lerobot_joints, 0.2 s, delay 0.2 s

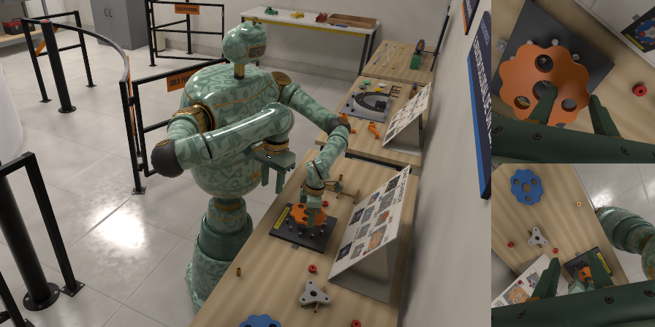R joints 112 55 -83 114 -121 132 106, 403 -253 348, 1 0 -100, -100 6 -1, 42. L joints 78 6 -89 86 -141 107 82, 429 -33 95, 0 0 -100, 58 -81 0, 50. Torso joints 382. Base. Camera 877 -963 968, -53 65 -54, 76 65 4
{"right_j1.pos": 111.8, "right_j2.pos": 55.2, "right_j3.pos": -82.9, "right_j4.pos": 113.7, "right_j5.pos": -121.5, "right_j6.pos": 132.4, "right_j7.pos": 106.0, "right_grip.pos": 38, "left_j1.pos": 78.1, "left_j2.pos": 6.1, "left_j3.pos": -88.8, "left_j4.pos": 86.2, "left_j5.pos": -141.1, "left_j6.pos": 107.0, "left_j7.pos": 81.9, "left_grip.pos": 46, "t1.pos": 381.8, "forward.pos": 0.0, "left.pos": 0.0, "turn_left.pos": 0.0}

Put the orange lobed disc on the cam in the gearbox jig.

{"right_j1.pos": 111.8, "right_j2.pos": 55.2, "right_j3.pos": -82.9, "right_j4.pos": 113.7, "right_j5.pos": -121.5, "right_j6.pos": 132.4, "right_j7.pos": 106.0, "right_grip.pos": 38, "left_j1.pos": 75.4, "left_j2.pos": 6.3, "left_j3.pos": -90.0, "left_j4.pos": 85.6, "left_j5.pos": -142.1, "left_j6.pos": 104.8, "left_j7.pos": 82.2, "left_grip.pos": 37, "t1.pos": 381.9, "forward.pos": 0.0, "left.pos": 0.0, "turn_left.pos": 0.0}
